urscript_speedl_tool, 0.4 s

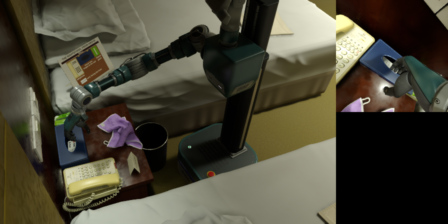R -410 1113 918, 25 96 8, -90 27 -35, 56, tips 15 11 124, 21 82 125, 4 82 125, -13 83 122, -27 85 110. Base. Camera 1212, 0 72 69, 100 1 0

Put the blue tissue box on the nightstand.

speedl(in_tool([0.000, -0.032, 0.043, 0.00, -0.01, 0.06]), a=5)
rq_move(105)
set_thumb([0.000, 0.000, 0.000])
set_index([0.000, 0.000, 0.000])
set_middle([0.000, 0.000, 0.000])
set_ring([0.000, 0.000, 0.000])
set_little([0.000, 0.000, 0.000])
set_base([0.000, 0.000, 0.000])
